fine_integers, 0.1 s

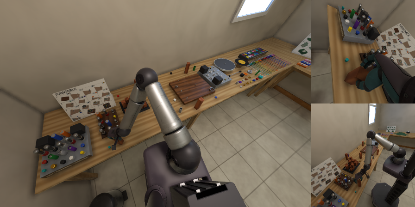R 318 379 114, -1 0 -100, 47 88 0, 49, tips 15 15 124, 24 78 125, 6 78 125, -10 40 66, -22 39 60. Base. Camera 13 139 925, 56 -13 -82, -23 -97 0
31753,37925,11439,-7615,-30399,-16,4850,1513,1478,12420,2393,7825,12540,634,7831,12550,-981,4005,6587,-2153,3865,5951,0,0,0

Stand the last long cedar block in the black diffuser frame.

31728,37943,10859,-7615,-30419,-1,4034,1513,1878,12420,2393,7325,12540,634,7331,12550,-990,4020,6536,-2131,3868,5956,-6,7,0
